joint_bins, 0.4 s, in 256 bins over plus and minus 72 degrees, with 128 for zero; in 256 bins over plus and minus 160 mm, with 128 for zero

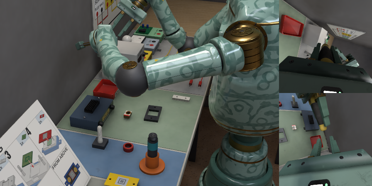R joints 44 -7 -4 113 144 148 49, 536 -90 279, 49 48 -72, 84 -6 54, 28. L joints 84 34 -85 94 112 -32 70, 555 -20 261, 28 -85 -44, 10 -43 90, 32. Torso joints 361. Base. Camera 55 1294 900, 23 -82 -52, -96 -27 1

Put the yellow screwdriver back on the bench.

125 117 132 119 127 112 128 65 128 128 128 128 128 128 129 0 128 128 128 128
